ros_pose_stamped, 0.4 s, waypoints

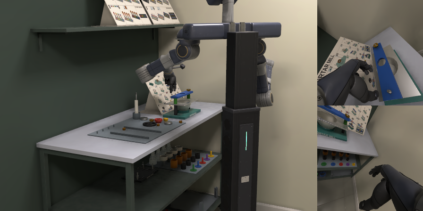R 354 -399 152, 0 0 -100, 100 0 0, 84, tips 15 -3 124, 23 96 125, 7 96 125, -10 40 66, -22 39 60. L 588 78 178, 1 0 -100, -81 58 -1, 57, tips 15 -11 124, 24 -83 126, 6 -83 126, -10 -41 65, -21 -39 60. Base. Camera -1967 1197 644, 91 -36 -20, -37 -93 -1
right_pose: {position: {x: 0.3544, y: -0.3985, z: 0.1515}, orientation: {x: -0.708, y: -0.706, z: 0.000, w: 0.000}}
right_gripper: {position: 0.0839}
right_thumb: {thumb_x: 0.0153, thumb_y: -0.0025, thumb_z: 0.1242}
right_index: {index_x: 0.0234, index_y: 0.0965, index_z: 0.1253}
right_middle: {middle_x: 0.0066, middle_y: 0.0963, middle_z: 0.1252}
right_ring: {ring_x: -0.0100, ring_y: 0.0404, ring_z: 0.0656}
right_little: {little_x: -0.0216, little_y: 0.0387, little_z: 0.0597}
left_pose: {position: {x: 0.5880, y: 0.0782, z: 0.1779}, orientation: {x: -0.457, y: 0.890, z: -0.001, w: 0.003}}
left_gripper: {position: 0.0570}
left_thumb: {thumb_x: 0.0149, thumb_y: -0.0109, thumb_z: 0.1242}
left_index: {index_x: 0.0242, index_y: -0.0831, index_z: 0.1257}
left_middle: {middle_x: 0.0059, middle_y: -0.0827, middle_z: 0.1255}
left_ring: {ring_x: -0.0096, ring_y: -0.0406, ring_z: 0.0655}
left_little: {little_x: -0.0214, little_y: -0.0390, little_z: 0.0596}
base: {forward: 0.0000, left: 0.0000, turn_left: 0.000}

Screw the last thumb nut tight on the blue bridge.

right_pose: {position: {x: 0.3543, y: -0.3978, z: 0.1517}, orientation: {x: -0.708, y: -0.706, z: 0.000, w: 0.000}}
right_gripper: {position: 0.0841}
right_thumb: {thumb_x: 0.0151, thumb_y: -0.0031, thumb_z: 0.1243}
right_index: {index_x: 0.0234, index_y: 0.0971, index_z: 0.1253}
right_middle: {middle_x: 0.0065, middle_y: 0.0961, middle_z: 0.1253}
right_ring: {ring_x: -0.0101, ring_y: 0.0404, ring_z: 0.0656}
right_little: {little_x: -0.0213, little_y: 0.0386, little_z: 0.0598}
left_pose: {position: {x: 0.5173, y: 0.2060, z: 0.1465}, orientation: {x: -0.535, y: 0.845, z: 0.001, w: 0.001}}
left_gripper: {position: 0.0574}
left_thumb: {thumb_x: 0.0147, thumb_y: -0.0110, thumb_z: 0.1242}
left_index: {index_x: 0.0239, index_y: -0.0835, index_z: 0.1256}
left_middle: {middle_x: 0.0058, middle_y: -0.0824, middle_z: 0.1255}
left_ring: {ring_x: -0.0096, ring_y: -0.0407, ring_z: 0.0654}
left_little: {little_x: -0.0211, little_y: -0.0391, little_z: 0.0591}
base: {forward: 0.0002, left: 0.0001, turn_left: 0.000}
